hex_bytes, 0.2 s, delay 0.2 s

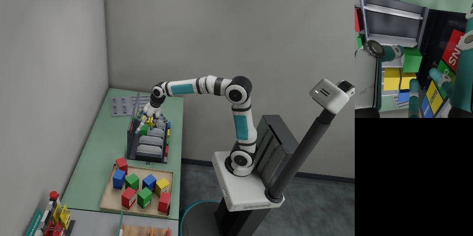R -41 1004 1088, -22 98 1, -68 -16 72, 58, tips 0 -38 147, 110 -36 132, 22 30 146, -22 30 147, -112 -36 129. Base. Camera 1228, 9 65 75, 99 -13 0

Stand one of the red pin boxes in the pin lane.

8E166B853829791BB4A1C800800800800800800800800800800800800800800800800800800
